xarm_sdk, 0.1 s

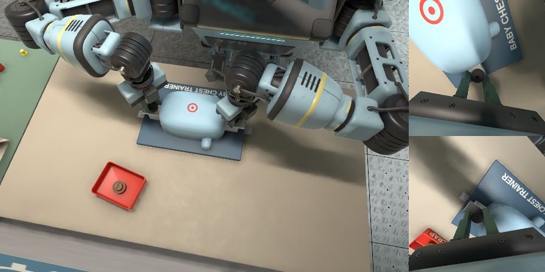R 350 -248 74, 0 -1 -100, -75 66 0, 27. L 360 -6 73, 1 0 -100, -75 66 -1, 28. Base. Camera 692 -25 741, -37 -8 -92, -17 99 -2
right.set_servo_cartesian([350.1, -247.7, 73.5, -179.7, -0.2, -131.6])
right.set_gripper_position(211)
left.set_servo_cartesian([360.3, -5.8, 73.2, -179.6, 0.3, -131.2])
left.set_gripper_position(216)
base.move(0.0, 0.0, 0.0)

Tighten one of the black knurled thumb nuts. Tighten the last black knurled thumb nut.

right.set_servo_cartesian([349.6, -247.3, 73.6, -179.4, 0.1, -134.2])
right.set_gripper_position(143)
left.set_servo_cartesian([360.7, -5.6, 73.3, -180.3, 0.3, -134.4])
left.set_gripper_position(144)
base.move(0.1, 0.0, 0.0)
